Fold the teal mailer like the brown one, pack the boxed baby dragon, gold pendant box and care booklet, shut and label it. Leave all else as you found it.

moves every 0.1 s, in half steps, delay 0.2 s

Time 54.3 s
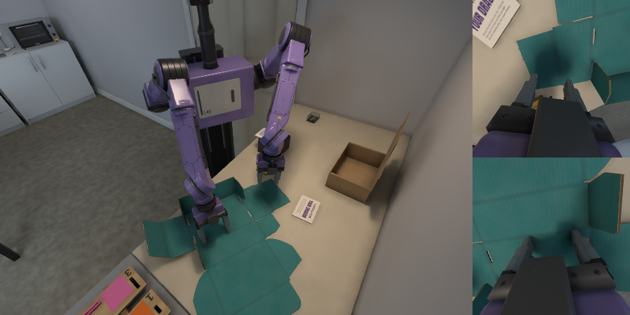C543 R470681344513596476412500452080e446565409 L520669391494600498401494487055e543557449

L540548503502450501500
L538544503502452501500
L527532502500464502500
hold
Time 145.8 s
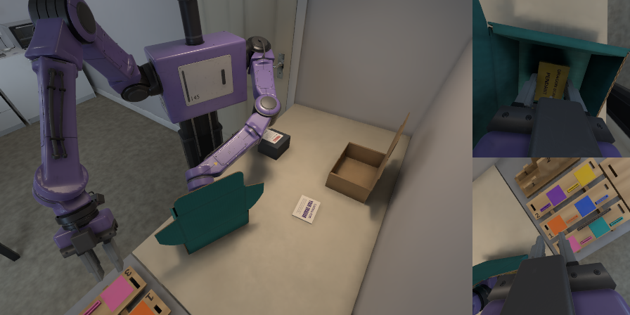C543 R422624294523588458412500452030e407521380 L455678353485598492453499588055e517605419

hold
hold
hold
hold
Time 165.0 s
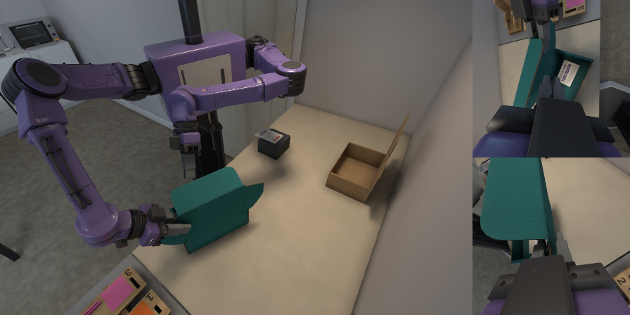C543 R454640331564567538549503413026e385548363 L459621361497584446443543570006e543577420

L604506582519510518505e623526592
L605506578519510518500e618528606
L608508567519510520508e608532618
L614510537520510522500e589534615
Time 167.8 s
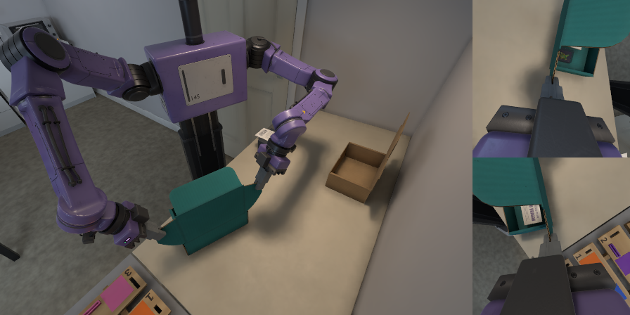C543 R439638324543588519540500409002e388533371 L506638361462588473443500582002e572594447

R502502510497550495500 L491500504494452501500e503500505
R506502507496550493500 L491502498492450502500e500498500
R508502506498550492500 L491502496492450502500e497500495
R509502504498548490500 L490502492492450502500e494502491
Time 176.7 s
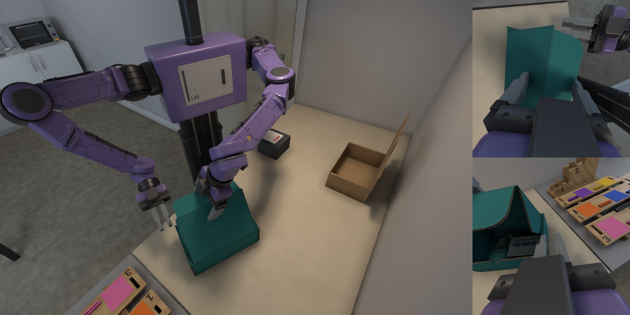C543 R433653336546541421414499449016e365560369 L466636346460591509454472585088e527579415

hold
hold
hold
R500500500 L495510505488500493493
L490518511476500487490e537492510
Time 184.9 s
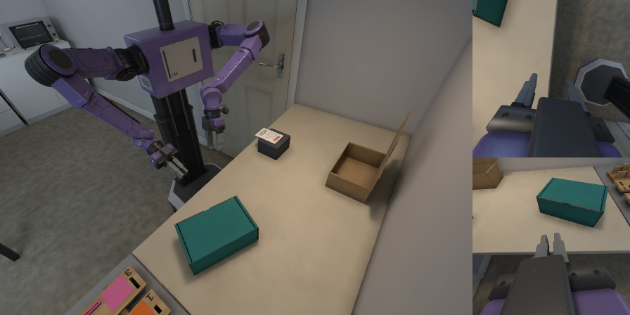C543 R442653391573551454454488412013e368548406 L470653434504593464429528564052e517561510

R567496498499456529500 L597496598478488458500e526464547
R566496499499456529500 L598494600477488456497e522474542
R566496499498458527500 L595494599477488456500e521482538
R564496499498458527500 L595494599479488456496e520490534
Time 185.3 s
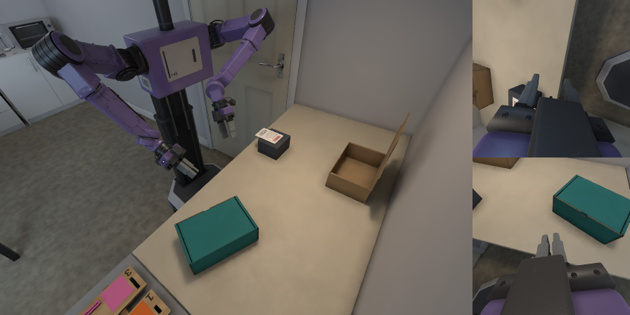C543 R452652391573561469475482405010e374544407 L483652448525586456433548557048e521556516

R563496497498456527500 L595492597479490456500e520498530
R563496497498456527503 L594496593479488456495e520512524
R561496496496456528500 L587514572477488456500
R556496495496460528495 L575534546478488458500
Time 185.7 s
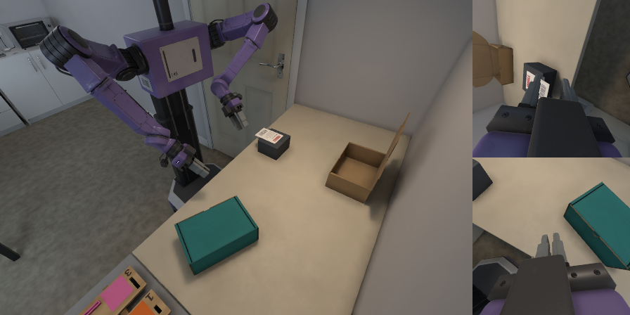C543 R464652391568573488505479402011e379544407 L501651466549569448446572544036e525554524

R538496495498472519500 L551534523484492469500
R519498495500484510500 L527522508
R506500499
hold
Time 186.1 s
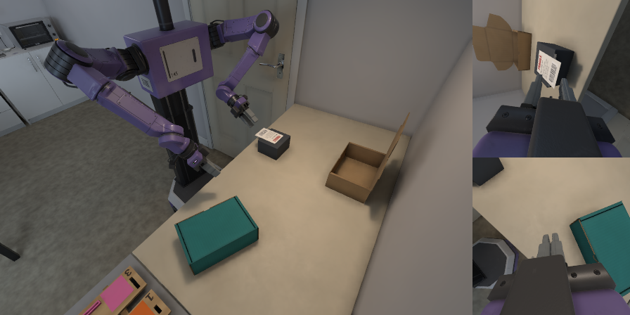C543 R473651390558581500528480406006e378552404 L512655473565552444460586533036e526562521

hold
hold
hold
hold
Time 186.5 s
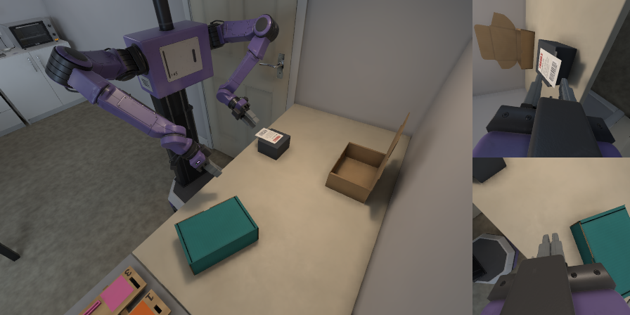C543 R473651390558581501529480406006e378553403 L512656474566550444462587532036e526563521

hold
hold
R518498500498486509500 L511522495
R538498497498474517504 L524540488
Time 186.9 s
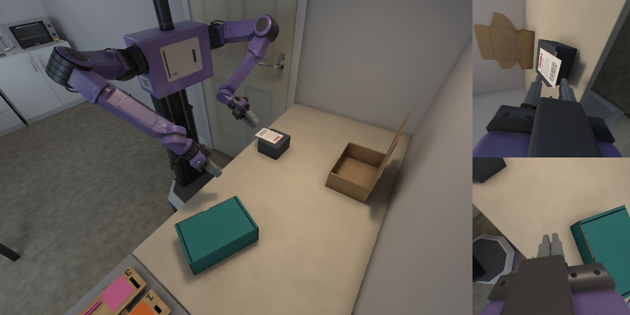C543 R473651390558581501529480406006e378553403 L512656473566550444462587532036e526563521

R554496495498462525504 L540542476
R560496494498458527496 L546524469500500500486
R563494495498456527500 L533504476
R561494496498456527490 L514490490500500500471
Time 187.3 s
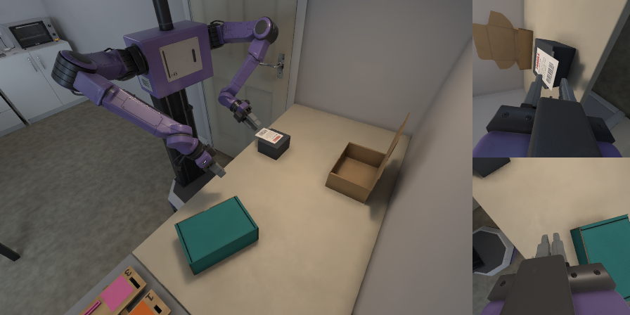C543 R478651390549587508544483412010e385557402 L516661471566550444462587532036e526565519

R559494496498458527500 L500488500
R559494496498458525500 L497490503
R559494496498458525500 L500476500
R554492495498458525500 L503454497
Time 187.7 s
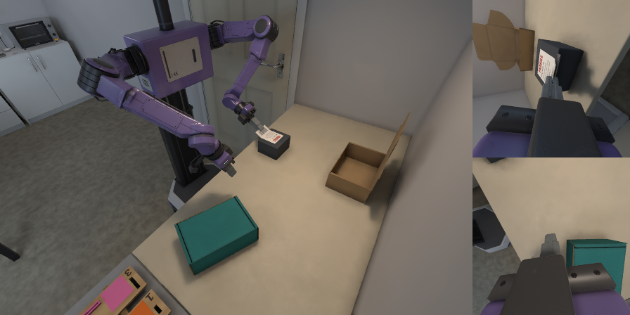C543 R487650389534592516564490424000e397562404 L520660468567549444462587532000e526564520

R539492499498470519500 L502434500
L499424502e502436536
L497412503e500430545
L496408501
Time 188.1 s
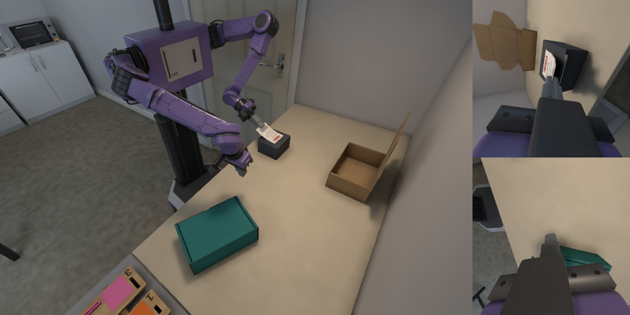C543 R497649388516596522581500441000e417570411 L520653468566550444462587532000e526555523

L496430501
hold
L500486500
hold
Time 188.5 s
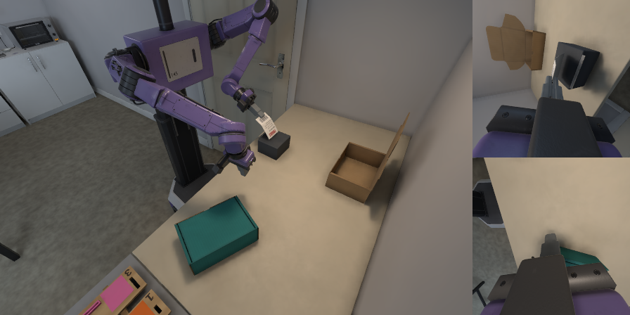C543 R497649388515597521582500442000e417570411 L519640469566550444462587532000e525546530

hold
hold
hold
B501500499
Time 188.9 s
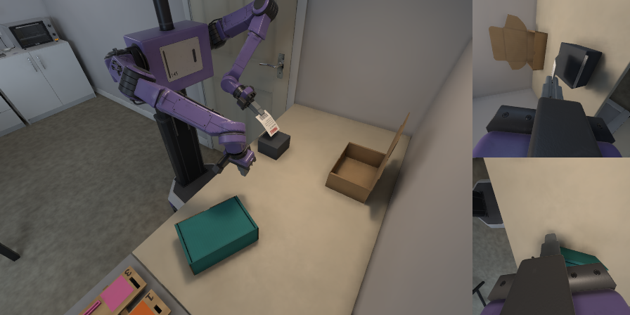C543 R497649388515597521582500442000e417570411 L520639469566550444462587532000e525545530

B506500492
B517500478
R499502496 L501502496 B530499460
R500506490 B541498445
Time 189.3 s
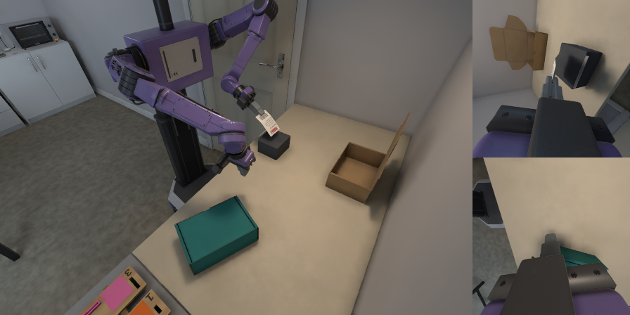C543 R496649387515597521581500441000e416570409 L520639467566550443462587532000e527546525

L503504487502502500500 B549497434
B554496429
L497500497 B556496426
R496498501 L496498501500500500500 B554496429
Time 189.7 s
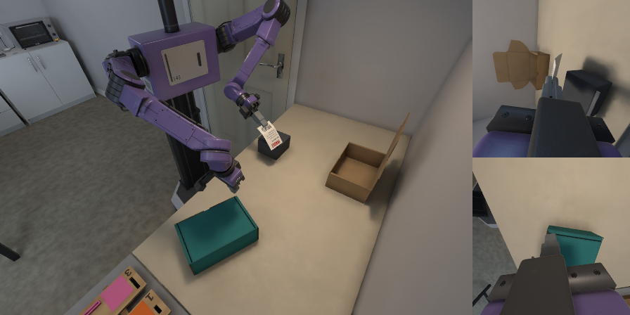C543 R484649360518597518570500429000e407570395 L520639435555550433468587538000e537545489

B550496435
B544497443
R499498502 B535498457
L499498506 B523499472
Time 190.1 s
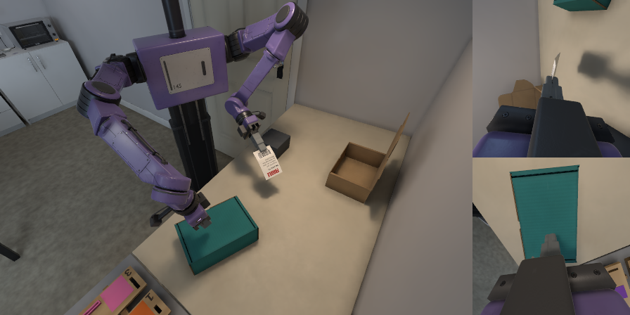C543 R461649331522597514554500416000e394570381 L513639397540550424477587544000e540545448

R504496507 B510499488
R506494509 L503496512
hold
hold
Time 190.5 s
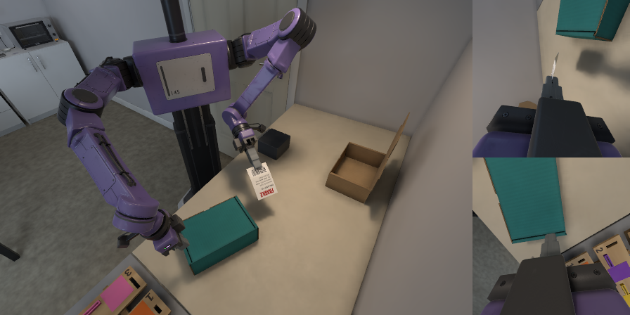C543 R453650321523596513548501412000e391570378 L508639383535550421480586546000e540545437

R500502498
hold
hold
hold
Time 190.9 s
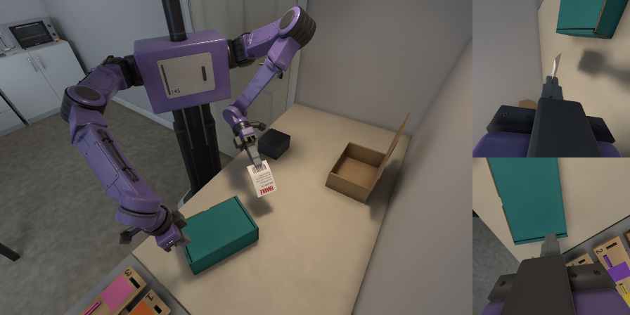C543 R454649322523597513548500412000e392570378 L509639385535550421480587546000e540545438

hold
hold
hold
L470502468500498500500 B500500500
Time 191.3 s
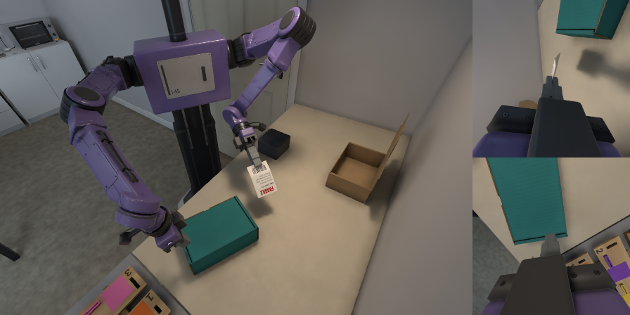C543 R454649322523597513548500412000e391570378 L509639385535550421480587546000e540545438

L438502439500496500500
L411502412500496500500
L399502403500496500500
L396502401500496500500e422534447
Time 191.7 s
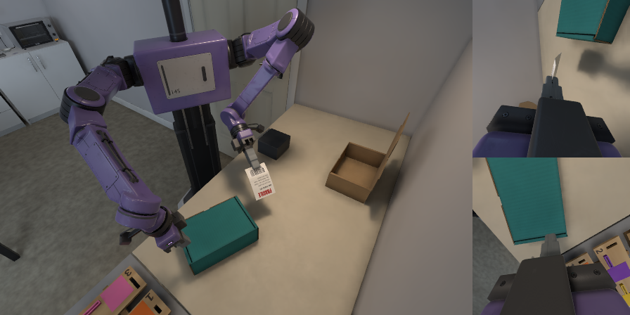C543 R454649322523597513548500412000e391570378 L504639379536550421479587545000e534547432

L397502403500496502500e419540451
L399502405500496502500e420544457
L401502404500496502500e417546462
L404512406500496500500e414556465
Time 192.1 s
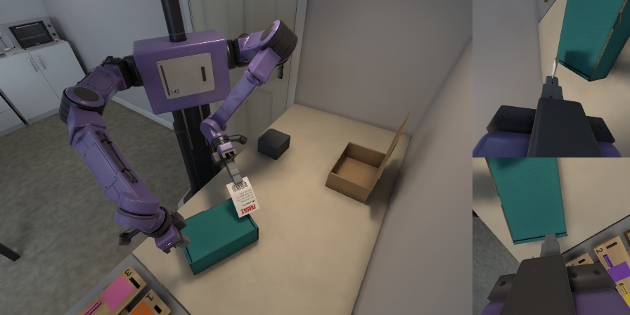C543 R453649322523597513548500412000e391570378 L487640363539550422478587545000e520553424

L412524414500496500500e417562470
L435538443e435558478
L463546476e456548486
L482554504e473538492
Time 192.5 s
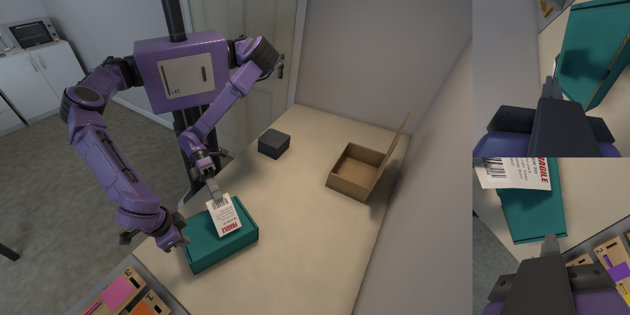C543 R453649322523597513548500412000e391570378 L474641350541550424477587545000e510560419

R507500504 L489558521e478540493
R535506518 L489558523e485538495
R566512536 L492554516500500500500e483538496
R592518550 L496542509e495538497
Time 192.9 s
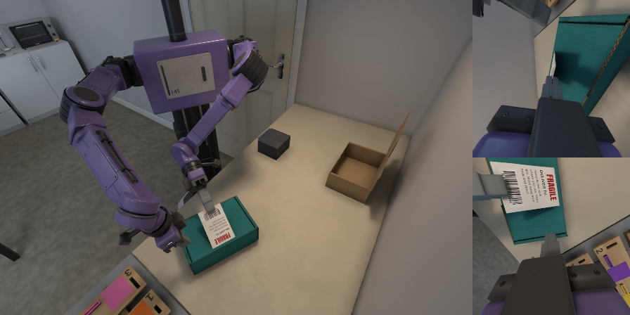C543 R454649322523597513548500412000e392570378 L468651348541550424477586544000e503569417

R602524556500502500500 L499532506e500532498
R594540552 L501518504e504522499
R576556544
R548560528
